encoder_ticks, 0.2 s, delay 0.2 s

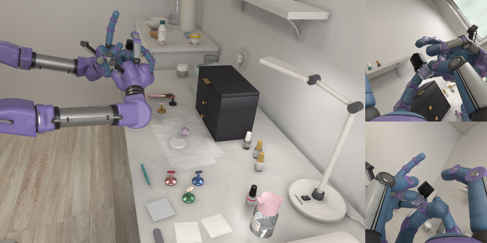R joints 34 3 46 152 -97 25, 737 -67 290, 27 85 46, 96 -21 -18, 50, tips 0 -35 179, 55 0 179, 0 35 179, 26 0 113. L joints 37 -7 37 148 -93 9, 735 -43 268, 29 -82 49, -96 -26 12, 18, tips 0 18 177, 140 0 161, 0 -20 178, -139 0 161. Camera 387 -989 608, 45 72 -53, 86 -50 6
2438,2081,2572,3774,949,2332,50,0,-35,179,55,0,179,0,35,179,26,0,113,2466,1974,2468,3734,990,2155,18,0,18,177,140,0,161,0,-20,178,-139,0,161

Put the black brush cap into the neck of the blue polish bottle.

2413,2144,2707,3632,964,2378,50,0,-35,179,55,0,179,0,34,179,26,0,113,2476,1976,2453,3738,977,2155,3,0,-9,159,140,0,161,0,21,145,-140,0,160
